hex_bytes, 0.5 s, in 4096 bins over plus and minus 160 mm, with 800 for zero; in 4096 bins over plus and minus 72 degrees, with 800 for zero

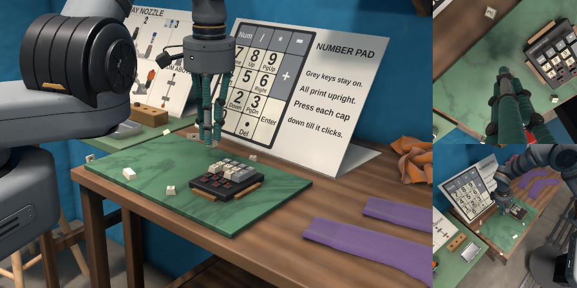R -12 344 901, 0 100 1, 78 0 -62, 17. Camera 1197, 0 37 93, 100 -1 0

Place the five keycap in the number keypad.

694A4F8017FE7F7D87E40
